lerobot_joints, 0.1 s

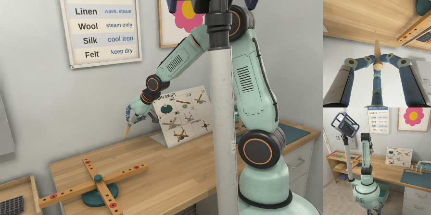R joints -22 5 119 -5 9 -56, 496 211 235, 58 26 -77, 3 94 35, 12, tips 0 -12 146, 13 8 145, -12 7 146. Torso joints 284. Base. Camera -417 596 618, 81 -49 -31, -53 -85 -4
{"j1.pos": -22.5, "j2.pos": 5.3, "j3.pos": 119.3, "j4.pos": -4.8, "j5.pos": 9.0, "j6.pos": -55.7, "grip.pos": 8, "thumb_x.pos": 0.0, "thumb_y.pos": -12.2, "thumb_z.pos": 145.6, "index_x.pos": 13.3, "index_y.pos": 7.6, "index_z.pos": 145.5, "middle_x.pos": -12.1, "middle_y.pos": 7.2, "middle_z.pos": 145.7, "t1.pos": 284.0, "forward.pos": 0.0, "left.pos": 0.0, "turn_left.pos": 0.0}

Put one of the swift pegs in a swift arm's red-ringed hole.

{"j1.pos": -28.4, "j2.pos": 8.9, "j3.pos": 115.3, "j4.pos": -0.1, "j5.pos": 8.7, "j6.pos": -61.9, "grip.pos": 0, "thumb_x.pos": 0.0, "thumb_y.pos": 2.0, "thumb_z.pos": 137.6, "index_x.pos": -5.5, "index_y.pos": -2.9, "index_z.pos": 133.5, "middle_x.pos": 6.0, "middle_y.pos": -3.5, "middle_z.pos": 133.7, "t1.pos": 284.0, "forward.pos": 0.0, "left.pos": 0.0, "turn_left.pos": 0.0}
